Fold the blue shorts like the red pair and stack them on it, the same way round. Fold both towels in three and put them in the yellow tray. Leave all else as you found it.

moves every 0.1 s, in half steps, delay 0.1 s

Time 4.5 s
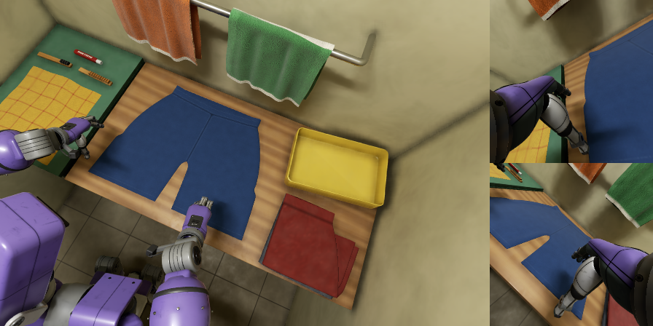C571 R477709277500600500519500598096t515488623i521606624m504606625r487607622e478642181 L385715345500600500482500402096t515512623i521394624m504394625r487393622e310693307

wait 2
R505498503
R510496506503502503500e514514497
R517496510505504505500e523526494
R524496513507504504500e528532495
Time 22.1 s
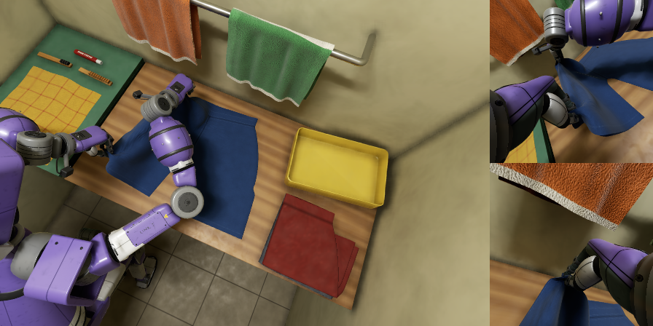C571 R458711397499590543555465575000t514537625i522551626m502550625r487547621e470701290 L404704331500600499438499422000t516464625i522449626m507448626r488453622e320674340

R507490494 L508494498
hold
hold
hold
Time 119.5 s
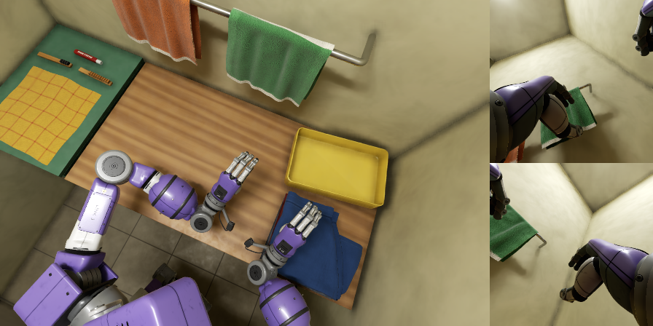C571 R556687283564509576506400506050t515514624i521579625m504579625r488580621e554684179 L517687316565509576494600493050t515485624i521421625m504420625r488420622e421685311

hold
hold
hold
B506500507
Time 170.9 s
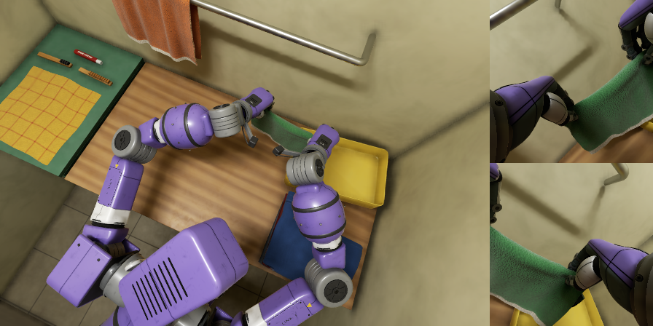C571 R576683335522594527560465572003t514540624i521557626m504558626r487552622e568680238 L537683361523594525437534431003t516459625i520441626m504442625r488449622e442679331

B545496466
B534497474
B520498485
B507499494
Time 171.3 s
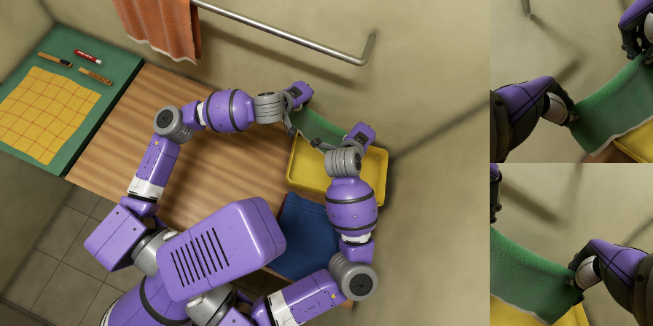C571 R597684336524594525566466567003t514540624i521557626m504558626r487552622e581680240 L560684365524594523431534436003t517459625i520441626m504442625r488449622e462679344

hold
hold
hold
hold
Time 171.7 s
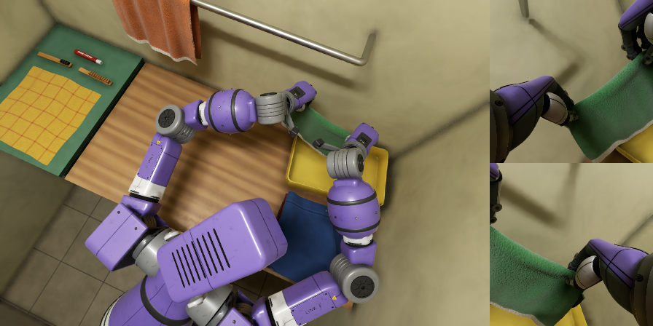C571 R596683335524594525566465567003t514540624i521557626m504558626r487552622e581680240 L559683365525594524431534436003t517459625i520441626m504442625r488449622e462679343

hold
hold
hold
hold
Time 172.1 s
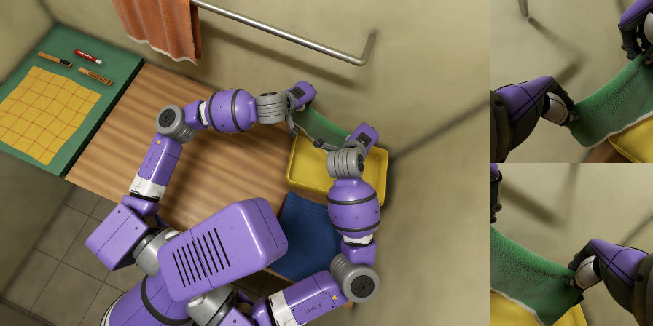C571 R596683335524594525566465567003t514540624i521557626m504558626r487552622e581680240 L559683365525594524431534436003t517459625i520441626m504442625r488449622e462679343

L500500500
hold
hold
R500500500
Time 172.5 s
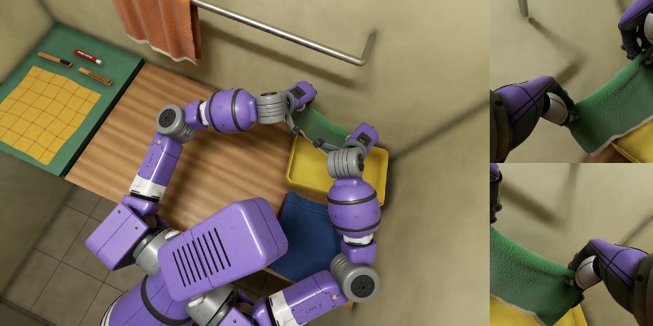C571 R596683335524594525566465567003t514540624i521557626m504558626r487552622e581680240 L559683365525594524431534436003t517459625i520441626m504442625r488449622e462679343

hold
hold
hold
hold
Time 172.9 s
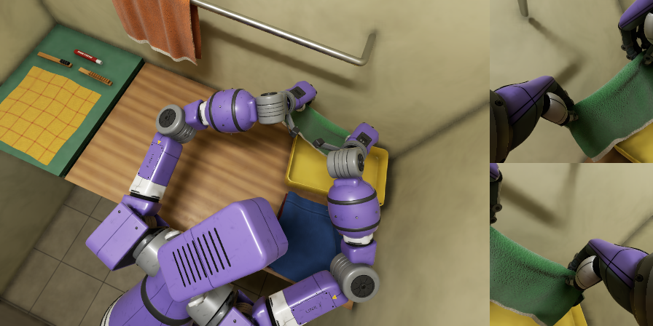C571 R596683336524594525566465567003t514540624i521557626m504558626r487552622e581680240 L559683365525594524431534436003t517459625i520441626m504442625r488449622e462679343

hold
hold
hold
hold
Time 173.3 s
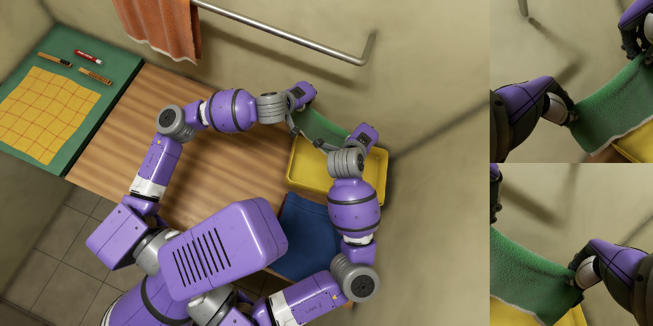C571 R596683336524594525566465567003t514540624i521557626m504558626r487552622e581680240 L559683365525594524431534436003t517459625i520441626m504442625r488449622e462679343

hold
hold
hold
hold
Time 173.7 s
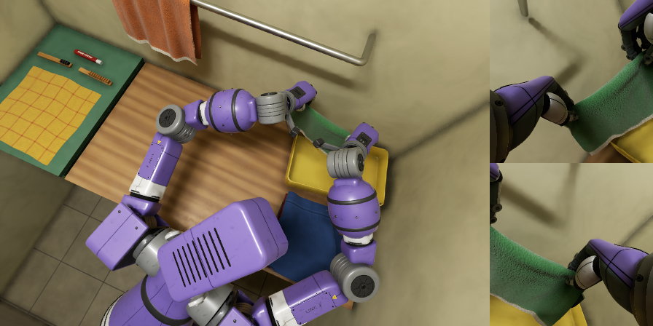C571 R596683336524594525566465567003t514540624i521557626m504558626r487552622e581680240 L559683365525594524431534436003t517459625i520441626m504442625r488449622e462679343

hold
hold
hold
R515500501500496500500 L511500493500498500500
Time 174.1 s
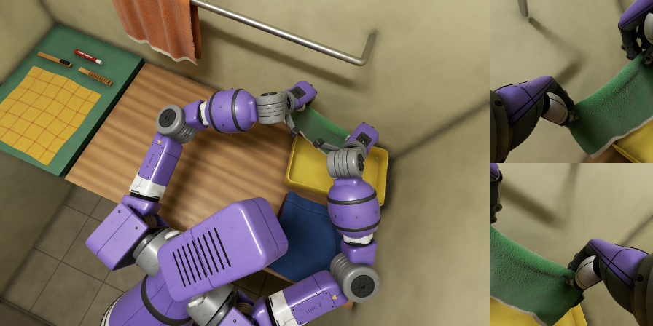C571 R596683336524594525566465567003t514540624i521557626m504558626r487552622e581680240 L559683365525594524431534436003t517459625i520441626m504442625r488449622e462679343

R532500503502494500500 L524500488502494500500
R542502502502492500500 L531500484502492500500
R544502502501490498500 L533500482501490498500
R546500503501490498500 L535500481503490497500
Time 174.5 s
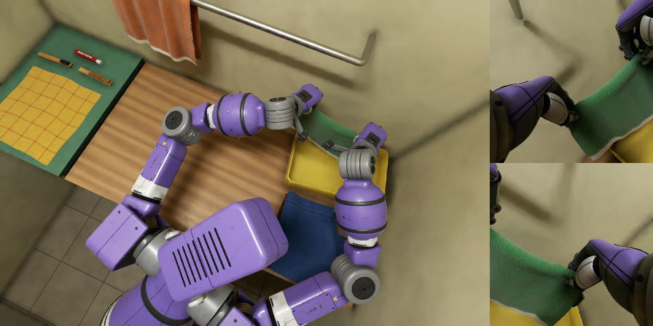C571 R604683336523593527561464571003t514540624i521557626m504558626r487552622e582681238 L565683362524594526435535433003t516459625i520441626m504442625r488449622e469678341

R548500503502488500500 L537502481504490499500
R548502505504488499500 L537502481501488498500
R550502504503488497500 L538502480501488498500
R547504505503486497500 L537504483503488497500
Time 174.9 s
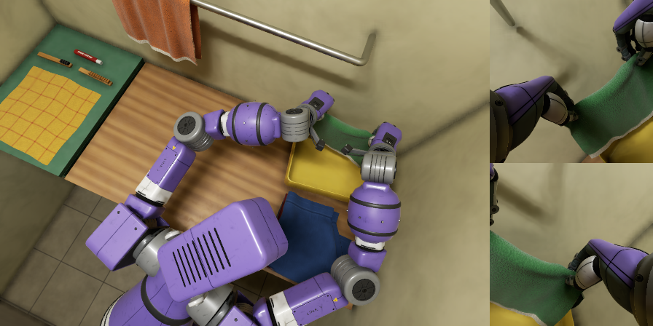C571 R616684338521593531553462576003t514540624i521558626m504558626r487552622e582683238 L575684357523593530443538427003t516459625i520441626m504442625r488449622e478677335

R545504506503486497500 L533504484503486497500
R543506506503486497500 L531506484503486497500
R538506505503486497500 L529506485504486499500
R532506505504486499500 L524506488502486500500e531490468
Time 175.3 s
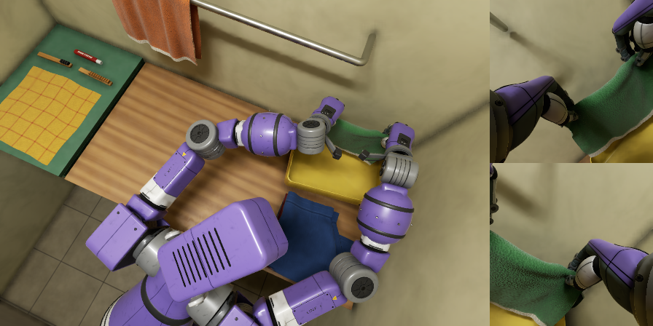C571 R624685339519592535545460580003t515540624i521558626m504558626r487552622e581684240 L581685355521592534450540423003t516459624i520441626m504442625r488449622e487676328

R528506506502486500500 L520506489501486498500e528492471
R522508507501486498500 L515508492503486497500e524492473
R516510508503486497500e496496515 L511510495503488497500e520492479
R512510507503490497500 L506510499501490498500e509494487
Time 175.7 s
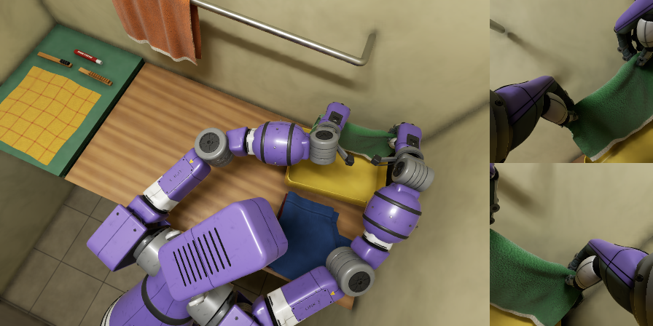C571 R629687341516591538535459584003t515540624i521558626m504558626r487552622e580684244 L584687353519591538459542419003t516459624i520441626m504442625r488449622e492674322

R506510507501494498500 L502514500501494498500e507494494
R505528505 L501526504e502500501
R506530507 L503528505
R503532505 L503532505
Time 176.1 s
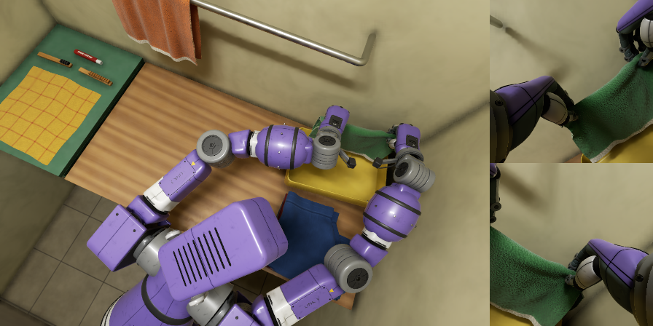C571 R630691342515591539533458585003t515540624i521558626m504558626r488552622e580685245 L585691354519590539462543418003t516459624i520441626m504442625r488449622e492674322

R501536504 L501538506
R502530501 L501532504
R502526500 L503526503
R500516500 L500514502
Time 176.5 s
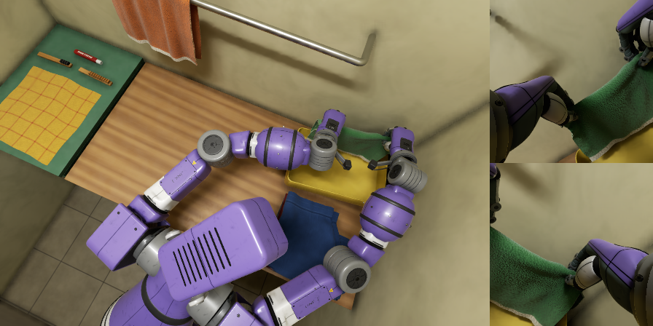C571 R631698343515591539533458585003t515540624i521558626m504558626r488552622e581690243 L585698355518590539462543418003t516459624i520441626m504442625r488449622e492679324

L500504500
hold
R500500500
L500500500
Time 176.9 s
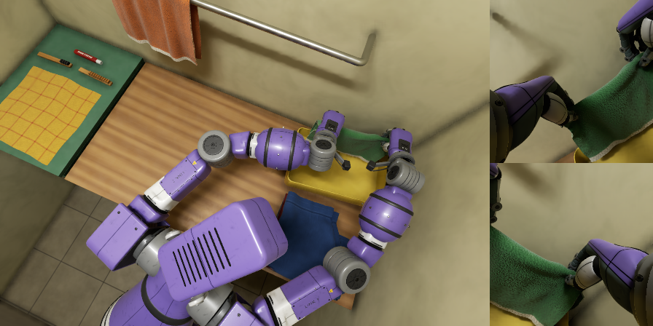C571 R631699343515591539533458585003t515540624i521558626m504558626r488552622e581690243 L585699355518590539462543418003t516459624i520441626m504442625r488449622e492679324

R501504504 L501504504
R502512508 L502510508
R502518510 L502516510499500502500
R504520507 L502520508
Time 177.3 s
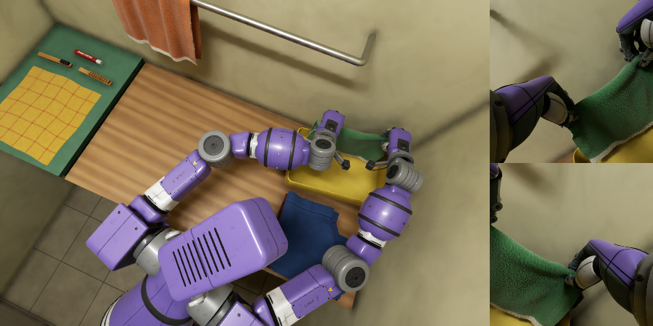C571 R631702344515591539533458585003t515540624i521558626m504558626r488552622e580691245 L586702356518591538461542418003t516459624i520441626m504442625r488449622e493680324

R502520501 L500520502498498500500
R499520496497498503500 L499520496496498501500
R498522490495500503500 L497522488495500503500
R496524484494500501500 L494524483495500503500
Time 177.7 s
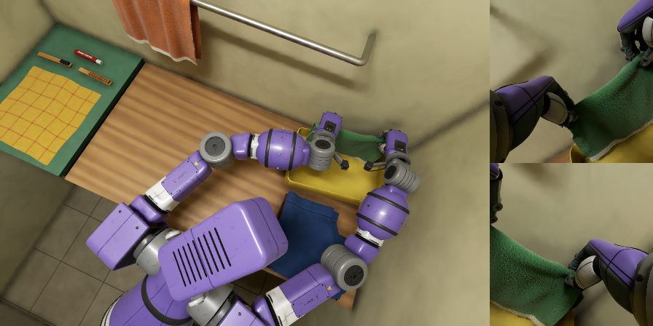C571 R631706344514592537533460586003t515540624i521558626m504558626r488551622e580693244 L586706355516592536461539417003t516459624i520441626m504442625r488449622e493682324

R495526481492500502500 L494526483493500504500
R495524481493500504500 L496526483493500504500
R495524481493500504500 L495524481493500504500e498502500
R495526479491500504500 L495524479491500504500
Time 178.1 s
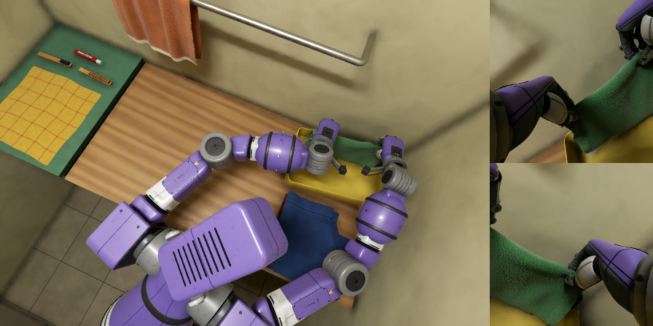C571 R630712339512594532534465588003t515540624i521558626m504558626r488551622e582696240 L585712351514594531460534415003t516459625i520441626m504442625r488449622e493684325

R495526479491500504500 L493526479491500504500t505461478
R493526479491500504500 L493528479491500504500
R492526477490500502500m501486493 L493524479491500504500
R494526477490500502500 L494524477491500504500
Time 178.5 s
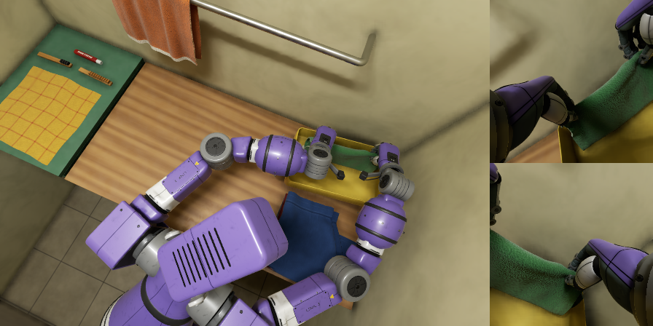C571 R628717334510596526535473590003t515540624i521558626m504558626r488551622e583698236 L583717346511596524459527413003t516459625i520441626m504442625r488449622e493686325

R494526477491498504500 L494526475491500504500
R494524477491500504500 L494526477491500504500
R494524477491500504500 L494526477491500504500
R494526477489500505500 L494526477489500505500
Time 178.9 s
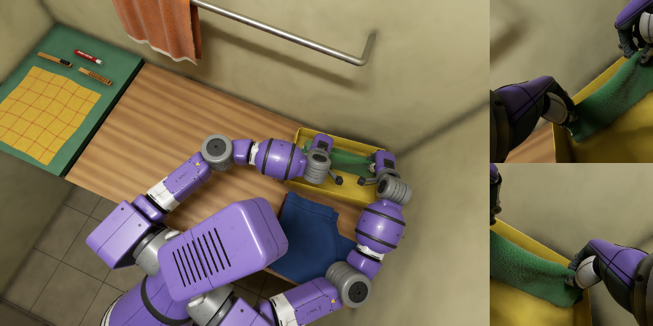C571 R627724328507598518535481592003t515540624i521558626m504558626r488551622e585700233 L581724340508598516458518411003t516459625i520442626m504442625r488449622e493689325

R494526477491500504500 L494526477491500504500
R495524479493500504500 L493524479493500506500
R495524479491500504500e503502485 L493524479491500506500
R495524479491500504500e505496486 L495524479491500504500
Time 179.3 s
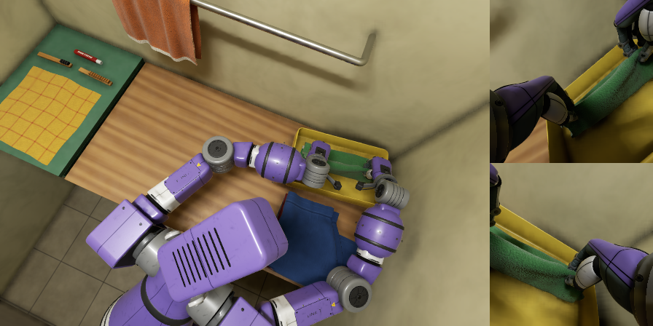C571 R626729323504599512536487593003t515540624i521557626m504558626r488551622e585701230 L580729335504599511458512410003t516460625i520442626m504442625r488449622e494692324

R493522481492500502500e503502487 L495522481493500504500e500498500
R495522481492500502500 L495522481493500504500e498488500
R496520483493500504500 L496520483493500504500e501492498
R496520483493500504500 L496520484493500504500
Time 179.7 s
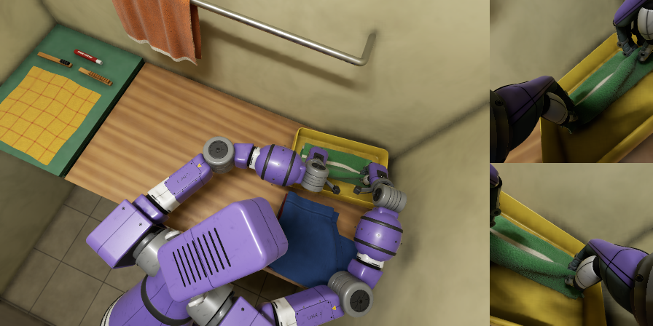C571 R624734319502600506536494593003t515540624i521557626m504558626r488551622e586702227 L579734331502600505458506410003t516460625i520442626m504442625r488449622e494691324

R496518484494500501500 L494518485494500501500
R496518484494500501500 L494518485494500501500
R497514486495500503500 L497514488495500503500
R497514488495500503500 L497512488495500503500
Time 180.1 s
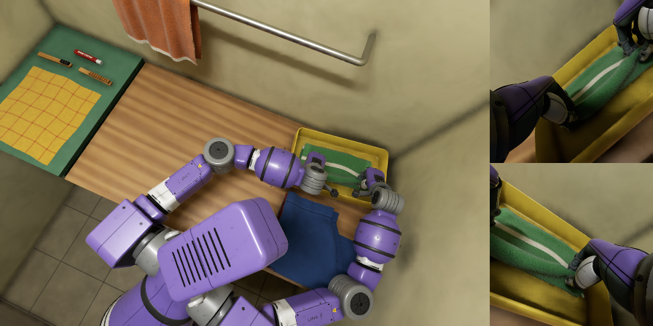C571 R623737316500600502536498593003t515540624i521557626m504558626r488551622e586703225 L578738327500600501458501409003t516460625i520442626m504442625r488449622e494693324

R498510492 L498508492
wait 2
L500500500
R500502500t504532483i499481491m500489494r500501500 L500502500t504466482i500522490m500509496r500498500
Rt502514493i499493496m500498497r500508500 L500504498t501485492i501509495m500501498r499492500
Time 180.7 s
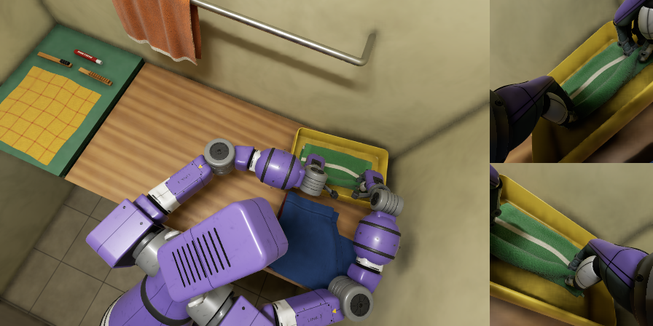C571 R623739314500600501536500593003t515539624i521557626m504558626r488551622e586703224 L578739326500600500458500409003t516460625i520442626m504442625r488449622e494694324

R500504500498500500500t500493499i499506499m500507499r500511500 L500504498t500507499i501495499m500493500r500490500
Rt499487500i498510500m500509500r500514500 L500504500t499513500i501491500m500491501r500487500
Rt499485501i499510500m500509500 L500502500t499514500i500491500m500492501
R500500498t499490501m500505500 Lt500511500r500494500
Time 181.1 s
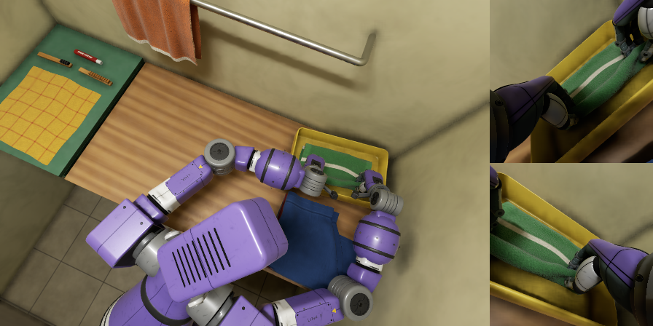C571 R623739314500600500536500593019t515531624i521565625m504565625r487565622e586703225 L578740326500600500458500409019t515469624i521435626m504435625r487436622e494695324

R500498498t500497500i500501500m500501500 Lt500503500i500498500m500499500
R500498500t500501500 L500498500t500499500i500501500
R500496502 L500496500
R500494500 L500494500
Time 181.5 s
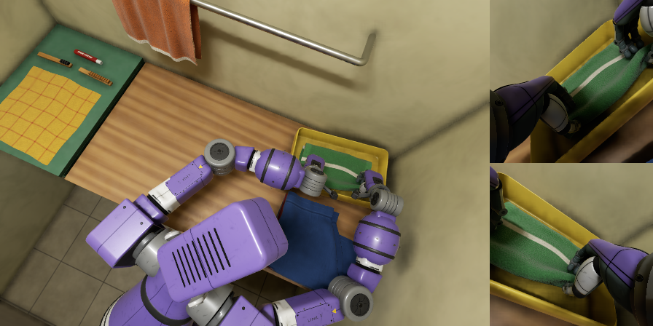C571 R623739314500600500536500593027t515525624i521568625m504568625r487568622e586703225 L578739326500600500458500409027t515475624i521432625m504432625r487433622e494694324

R500492500 L500492500
R500490500 L500490500
hold
hold
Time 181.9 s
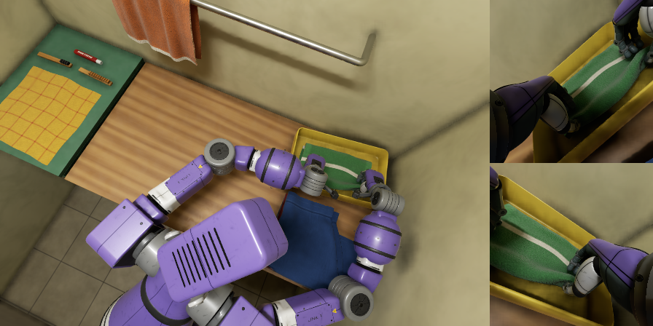C571 R623737314500600500536500593027t515526624i521567625m504568625r487568622e586702225 L578738326500600500458500409027t515474624i521433625m504432625r487432622e494693324

hold
R500488500 L500486500
R500472500500502500500 L500472500500502498500
R500462500500504498500 L500462500500504498500
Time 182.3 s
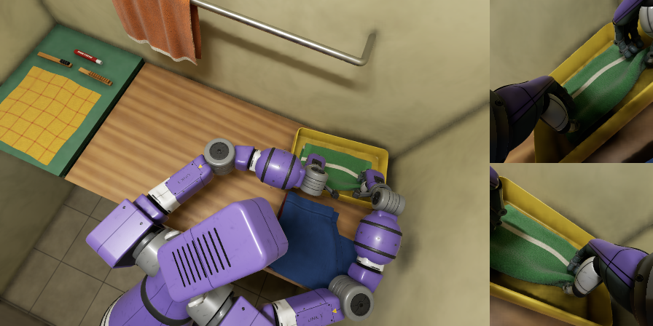C571 R623735314500600500536500593027t515526624i521567625m504568625r487568622e586701225 L578735326500600500457500410026t515474624i521433625m504432625r487432622e494692324

R500456500 L498456500e495464503
R498450499504502499500 L500448500504504499500e498448499
R498448499506504499500 L498446499505504497500e492454502
R495446497509502496500 L495446497509502494500
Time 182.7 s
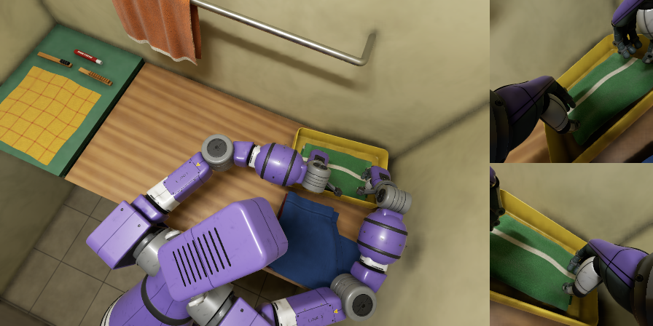C571 R623725314501600502538498592027t515526624i521567625m504568625r487568622e587697225 L578725326501600501455502411026t515474624i521433625m504432625r487432622e493683324

R492446500513500493500 L490448500513500495500
R488446501515500492500e502488475 L488446501515500492500
R484448502517500494500e504484472 L484446502515500492500
R482452502515500494500e503488477 L482452502515500492500
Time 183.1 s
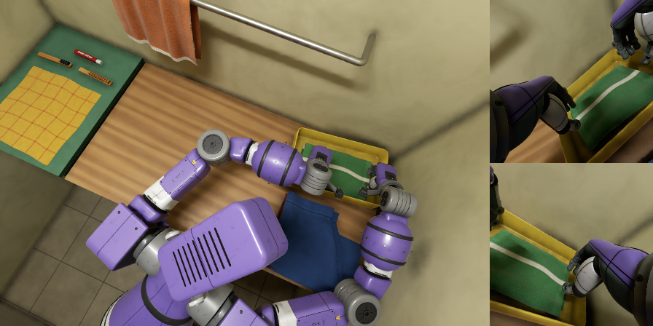C571 R620712315506599513539485591027t515526624i521567625m504568625r487568622e588694220 L575712326507599512455514412026t515474624i521433625m504432625r487432622e490677326

R484458502513500495500 L484458502513498493500
R486462501511500495500 L484464502509498496500
R486472501507500496500 L486470501507500496500
R492484502504500499500 L492482502
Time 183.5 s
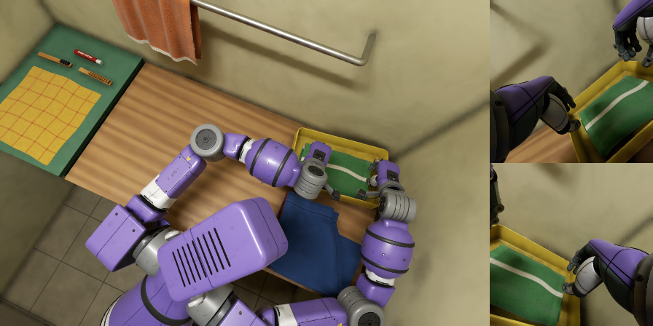C571 R618704315510597521538477590027t515526624i521567625m504568625r487568622e588693217 L572704327511597520456523413026t515474624i521433625m504432625r487432622e487673327

R498494500 L498494500502500500500
hold
R500500500
hold
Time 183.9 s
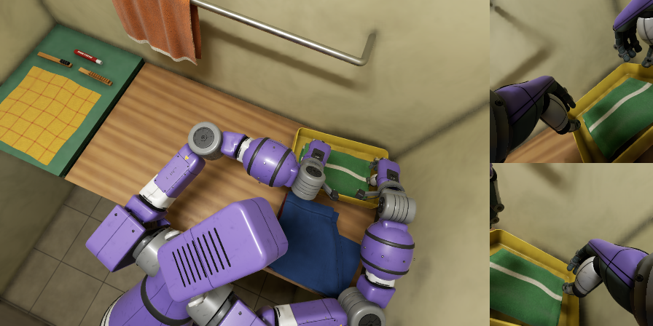C571 R617703315510597522538476589027t515526624i521567625m504568625r487568622e588693217 L572703327511597521456524413026t515474624i521433625m504432625r487432622e487672327

B499502501
B498505503
B497509505
B496513506
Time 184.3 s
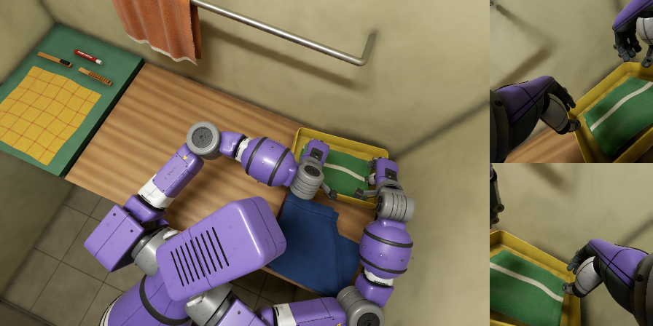C571 R614703317509597522537476590027t515526624i521567625m504568625r487568622e586693219 L569703329511597522457524413026t515474624i521433625m504432625r487432622e484672328

B496517508
B495519509
B493522511
L500500500 B492526513
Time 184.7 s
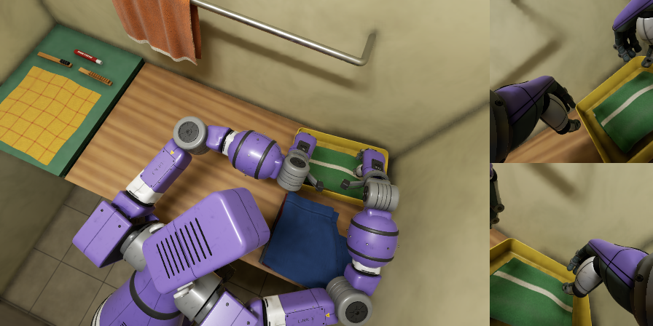C571 R604703325509597522535476591027t515526624i521567625m504568625r487568622e578693226 L558703335511597522459524412026t515474624i521433625m504432625r487432622e473672332

B492529514
B491531515
B491532516
B490533517
